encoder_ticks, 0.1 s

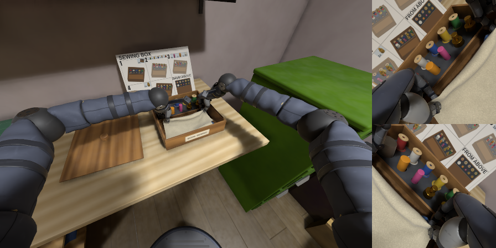R joints 82 27 -84 69 78 -54 8, 690 -93 851, -2 -1 -100, 81 58 -2, 0, tips 12 41 123, 18 52 124, 7 45 62, -10 43 56, -22 42 51. L joints 84 30 -90 96 51 -78 75, 609 91 849, -3 0 -100, -100 -9 3, 0, tips 15 -42 123, 16 -56 124, 7 -45 63, -10 -43 56, -22 -42 51. Torso joints 589. Base. Head 0 45. Camera 132 0 1303, 71 0 -71, 0 -100 0
2983,2350,1097,2829,2934,1429,2136,0,12,41,123,18,52,124,7,45,62,-10,43,56,-22,42,51,3007,2386,1027,3135,2627,1165,2906,0,15,-42,123,16,-56,124,7,-45,63,-10,-43,56,-22,-42,51,589,0,0,2048,2049,2561

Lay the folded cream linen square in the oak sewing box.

2981,2345,1097,2822,2933,1431,2134,0,17,56,117,20,38,117,7,45,62,-11,43,56,-21,42,51,3006,2385,1027,3129,2625,1169,2904,0,17,-57,117,19,-43,118,6,-45,63,-10,-43,55,-22,-42,51,589,0,0,2048,2050,2561
